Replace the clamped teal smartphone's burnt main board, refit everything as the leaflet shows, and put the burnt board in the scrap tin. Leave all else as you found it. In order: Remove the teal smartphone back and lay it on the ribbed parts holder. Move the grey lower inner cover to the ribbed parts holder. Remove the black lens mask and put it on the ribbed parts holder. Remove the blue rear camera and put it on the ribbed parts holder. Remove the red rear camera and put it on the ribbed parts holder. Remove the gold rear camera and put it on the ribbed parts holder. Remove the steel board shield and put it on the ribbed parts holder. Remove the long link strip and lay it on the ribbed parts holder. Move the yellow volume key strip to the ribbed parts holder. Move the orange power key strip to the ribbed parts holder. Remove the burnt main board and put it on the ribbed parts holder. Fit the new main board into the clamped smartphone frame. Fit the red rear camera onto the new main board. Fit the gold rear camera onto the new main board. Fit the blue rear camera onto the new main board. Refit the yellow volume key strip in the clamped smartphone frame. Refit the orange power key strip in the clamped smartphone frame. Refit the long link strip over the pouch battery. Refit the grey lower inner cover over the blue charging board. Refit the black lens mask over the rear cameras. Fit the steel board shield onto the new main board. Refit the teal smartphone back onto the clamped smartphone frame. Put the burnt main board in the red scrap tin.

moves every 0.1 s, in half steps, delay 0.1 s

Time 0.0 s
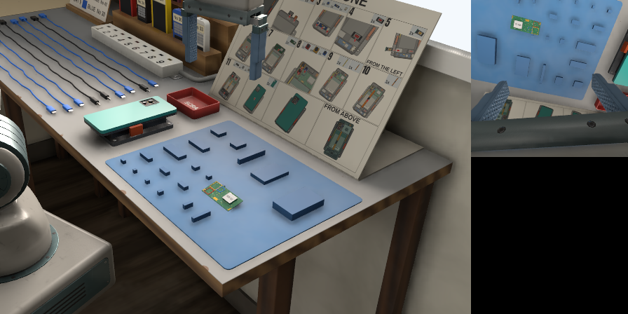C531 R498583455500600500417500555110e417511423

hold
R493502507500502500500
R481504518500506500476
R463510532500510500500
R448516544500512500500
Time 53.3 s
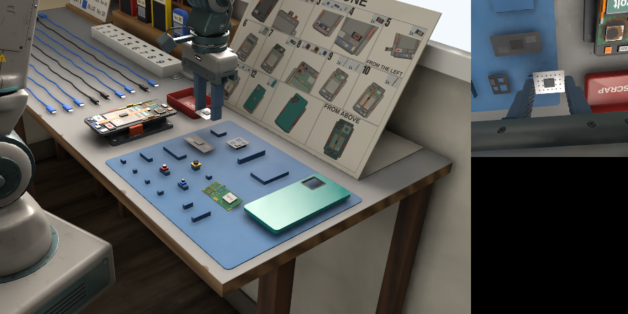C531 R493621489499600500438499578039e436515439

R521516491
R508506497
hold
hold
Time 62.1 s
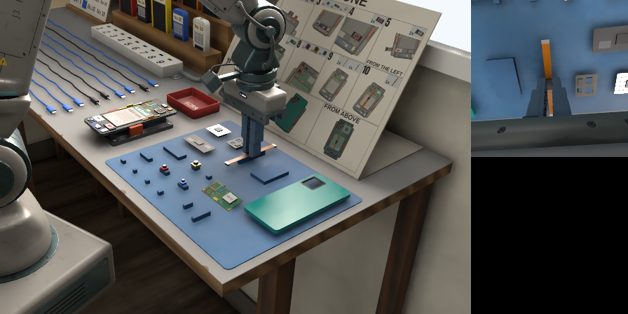C531 R512626464500600500438500578007e445517437

R500498500500500500508
R500488500
R497478502
R483472511
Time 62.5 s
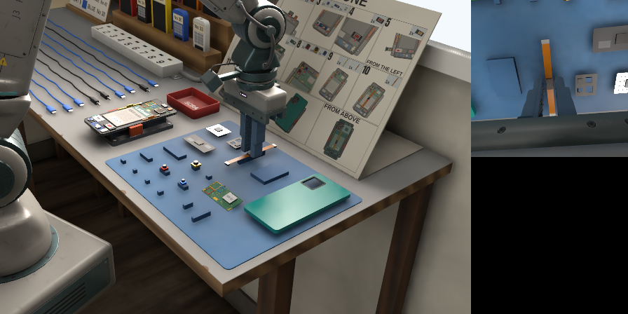C531 R512625464500600500438500578015e444517436

R467470522500500500497
R442470536
R423474546
R413484553
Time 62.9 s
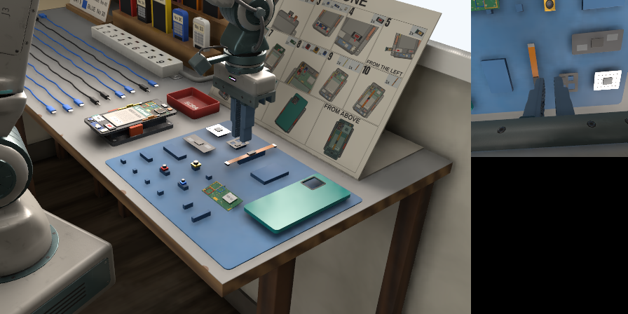C531 R505619469500600500438500578012e438515435

R409494555
R411500557
R411500557
R411500557
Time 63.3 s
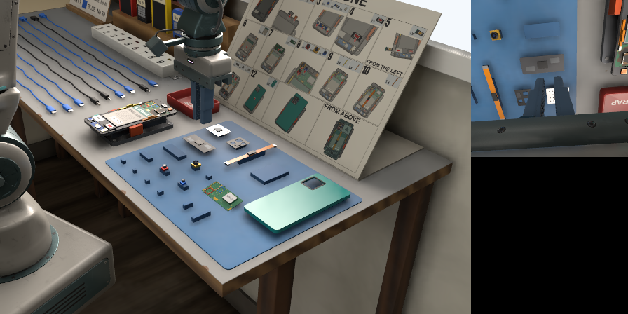C531 R487617480500600500438500578012e428513433

R409500555
R409500555
R411502554
R419504551
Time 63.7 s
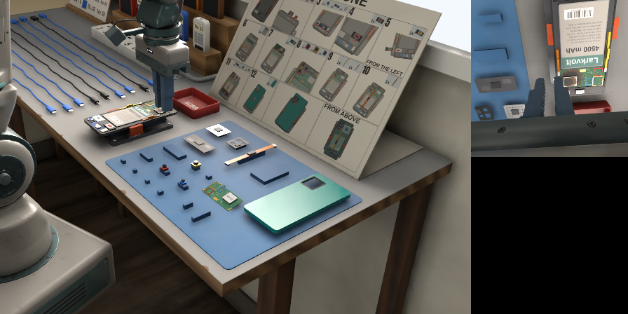C531 R468617491500600500438501578012e423512432

R432506543
R452506529
R469506518
R485504510
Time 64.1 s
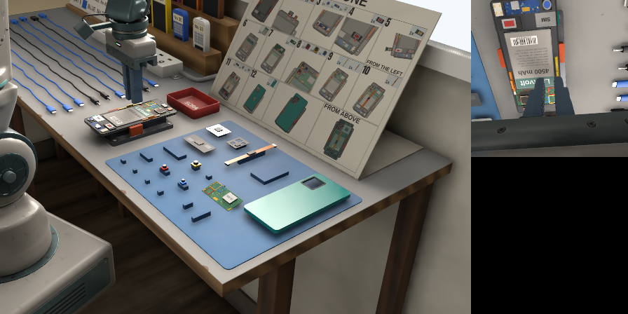C531 R454618500500600500438501578012e421512434

hold
hold
hold
hold
R502508499
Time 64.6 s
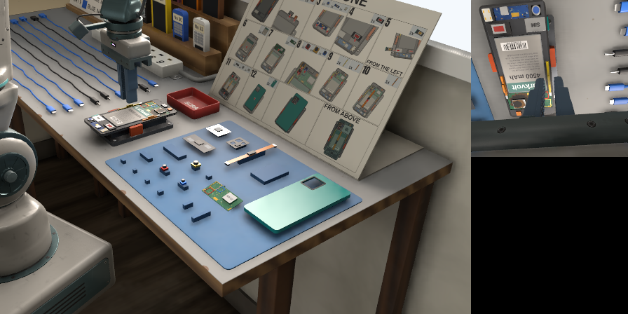C531 R452619501500600500438500578012e421512434

R502516499
R502516499
R500512500
hold
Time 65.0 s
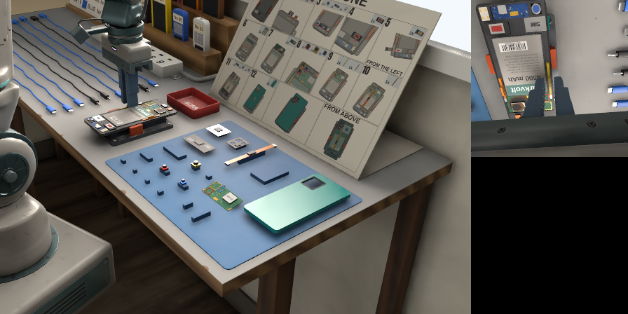C531 R453621501500600500438500578012e422512436

hold
hold
R500500500502500499495
hold
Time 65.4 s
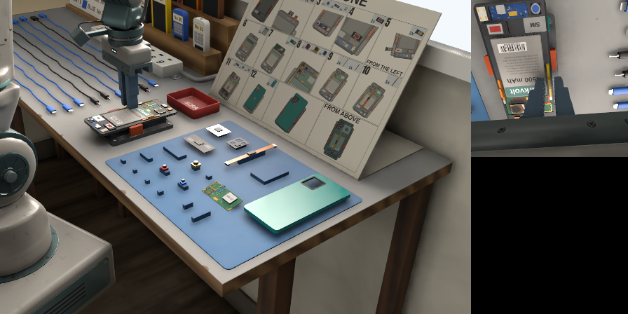C531 R453622501500600500438500578012e423513436

hold
hold
R500500500500500500495
hold
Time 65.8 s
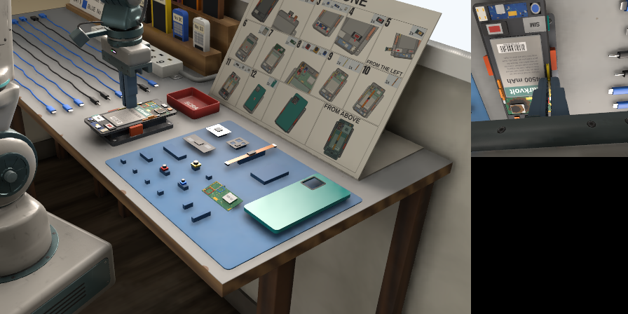C531 R453622501500600500438500578003e422512436

R500498500
R500496500
hold
R499496498
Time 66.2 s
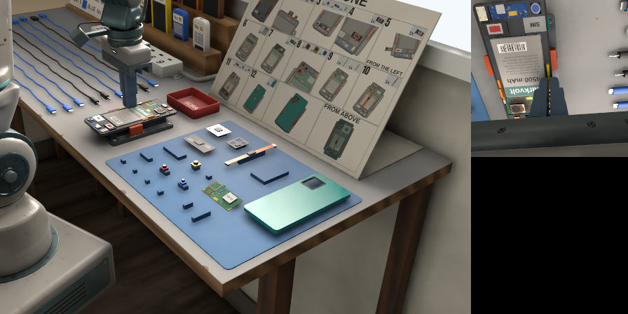C531 R453622501501600500438500578001e422512435

R500498500
hold
hold
hold
R500488500
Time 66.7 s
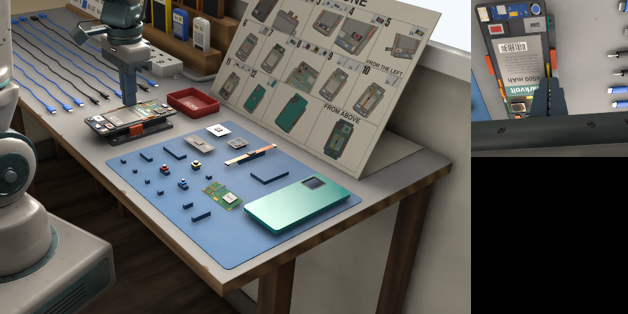C531 R453621501500600500438500578001e422512435

R502480496
R508480483
R516486463
R530490440
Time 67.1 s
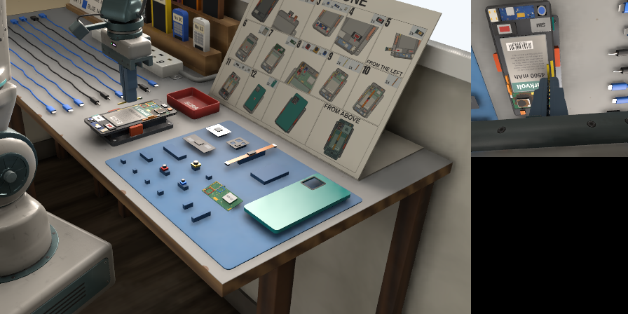C531 R454618499501600501438500578001e420512433

R540492419
R545496408
R545498405
R545498405
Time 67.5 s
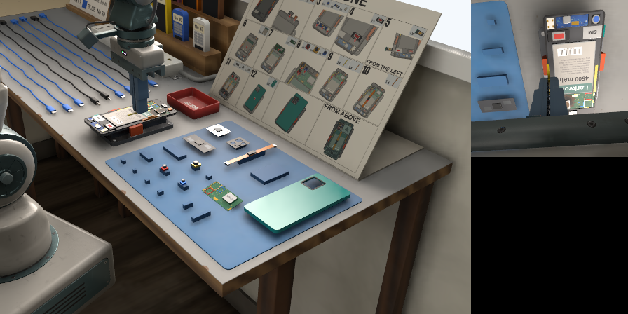C531 R461617483500600501438499578001e415511425

R545500405
R545500405
R547500404e484500491
R547500404e489500495
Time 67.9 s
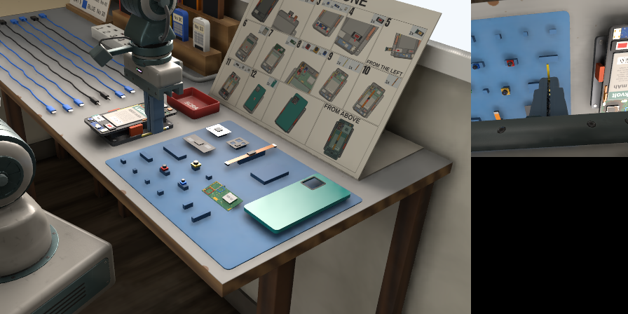C531 R471616463500600501438499578001e411511419

R547500404497500499500e495500496
R545500405
R545500405
R547502404
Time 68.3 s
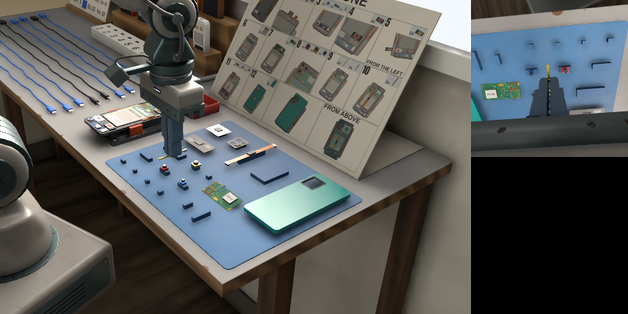C531 R480616444500600501438499578001e409511418

R545506405
R542516415
R535526429
R526526449
